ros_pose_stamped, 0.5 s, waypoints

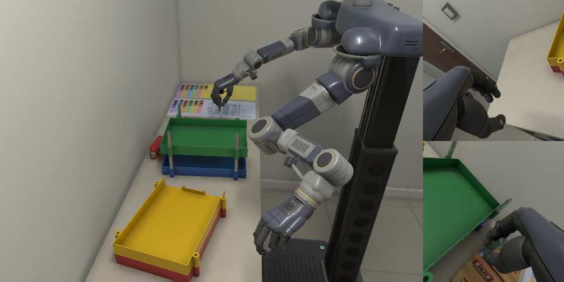R 489 -233 200, 18 6 -98, 92 34 19, 5, tips 15 35 124, 24 53 125, 6 57 125, -10 42 57, -22 42 51. L 304 599 222, 14 10 -99, -81 -57 -17, 28, tips 15 -25 124, 24 -68 125, 6 -69 125, -10 -40 66, -22 -39 60. Base. Camera 384 1202 868, 9 -85 -52, -99 -10 0
right_pose: {position: {x: 0.4892, y: -0.2333, z: 0.2000}, orientation: {x: 0.568, y: 0.818, z: 0.075, w: 0.055}}
right_gripper: {position: 0.0050}
right_thumb: {thumb_x: 0.0152, thumb_y: 0.0351, thumb_z: 0.1241}
right_index: {index_x: 0.0242, index_y: 0.0534, index_z: 0.1250}
right_middle: {middle_x: 0.0056, middle_y: 0.0569, middle_z: 0.1250}
right_ring: {ring_x: -0.0097, ring_y: 0.0419, ring_z: 0.0566}
right_little: {little_x: -0.0216, little_y: 0.0416, little_z: 0.0513}
left_pose: {position: {x: 0.3045, y: 0.5987, z: 0.2221}, orientation: {x: -0.884, y: 0.459, z: -0.038, w: 0.077}}
left_gripper: {position: 0.0283}
left_thumb: {thumb_x: 0.0149, thumb_y: -0.0252, thumb_z: 0.1242}
left_index: {index_x: 0.0240, index_y: -0.0684, index_z: 0.1254}
left_middle: {middle_x: 0.0059, middle_y: -0.0687, middle_z: 0.1252}
left_ring: {ring_x: -0.0101, ring_y: -0.0402, ring_z: 0.0657}
left_little: {little_x: -0.0216, little_y: -0.0394, little_z: 0.0596}
base: {forward: 0.0000, left: 0.0000, turn_left: 0.000}

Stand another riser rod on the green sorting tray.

right_pose: {position: {x: 0.4078, y: -0.2002, z: 0.2036}, orientation: {x: 0.538, y: 0.839, z: 0.072, w: 0.048}}
right_gripper: {position: 0.0000}
right_thumb: {thumb_x: 0.0161, thumb_y: 0.0444, thumb_z: 0.1214}
right_index: {index_x: 0.0230, index_y: 0.0492, index_z: 0.1234}
right_middle: {middle_x: 0.0055, middle_y: 0.0523, middle_z: 0.1229}
right_ring: {ring_x: -0.0096, ring_y: 0.0419, ring_z: 0.0562}
right_little: {little_x: -0.0214, little_y: 0.0420, little_z: 0.0510}
left_pose: {position: {x: 0.3039, y: 0.5987, z: 0.2222}, orientation: {x: -0.884, y: 0.459, z: -0.038, w: 0.077}}
left_thumb: {thumb_x: 0.0147, thumb_y: -0.0257, thumb_z: 0.1242}
left_index: {index_x: 0.0240, index_y: -0.0679, index_z: 0.1254}
left_middle: {middle_x: 0.0059, middle_y: -0.0688, middle_z: 0.1252}
left_little: {little_x: -0.0215, little_y: -0.0395, little_z: 0.0594}
base: {forward: -0.0001, left: 0.0000, turn_left: 0.000}
